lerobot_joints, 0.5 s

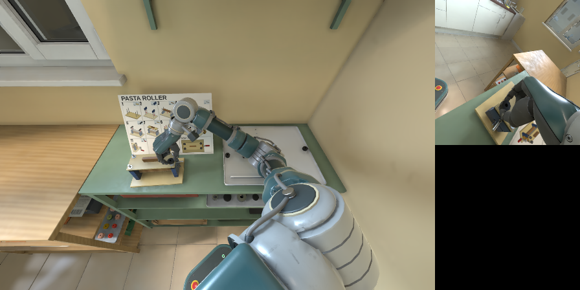R joints 36 39 -27 106 80 -89 -37, 481 -109 138, -3 3 -100, 19 98 2, 9, tips 15 30 124, 15 64 126, 7 45 62, -10 43 56, -22 42 51. Torso joints 724. Base. Head -39 50. Camera 113 -52 621, 50 -40 -77, -63 -78 0
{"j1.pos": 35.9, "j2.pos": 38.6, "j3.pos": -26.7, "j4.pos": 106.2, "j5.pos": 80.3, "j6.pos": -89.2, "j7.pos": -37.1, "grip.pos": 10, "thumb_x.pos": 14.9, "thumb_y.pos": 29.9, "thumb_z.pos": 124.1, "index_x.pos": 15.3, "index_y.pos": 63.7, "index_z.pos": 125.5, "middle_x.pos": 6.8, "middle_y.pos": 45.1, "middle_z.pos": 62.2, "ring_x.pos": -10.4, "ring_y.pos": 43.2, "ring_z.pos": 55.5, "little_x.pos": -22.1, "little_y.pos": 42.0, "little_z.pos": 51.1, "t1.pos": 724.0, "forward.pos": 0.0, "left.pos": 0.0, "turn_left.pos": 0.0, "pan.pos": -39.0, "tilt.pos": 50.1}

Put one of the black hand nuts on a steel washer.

{"j1.pos": 35.7, "j2.pos": 38.5, "j3.pos": -26.8, "j4.pos": 106.2, "j5.pos": 80.1, "j6.pos": -89.1, "j7.pos": -37.2, "grip.pos": 0, "thumb_x.pos": 16.2, "thumb_y.pos": 44.2, "thumb_z.pos": 120.2, "index_x.pos": 17.4, "index_y.pos": 49.5, "index_z.pos": 121.4, "middle_x.pos": 6.7, "middle_y.pos": 45.1, "middle_z.pos": 62.2, "ring_x.pos": -10.6, "ring_y.pos": 43.5, "ring_z.pos": 55.3, "little_x.pos": -21.7, "little_y.pos": 41.9, "little_z.pos": 51.1, "t1.pos": 724.0, "forward.pos": 0.1, "left.pos": 0.2, "turn_left.pos": 0.0, "pan.pos": -38.9, "tilt.pos": 50.1}
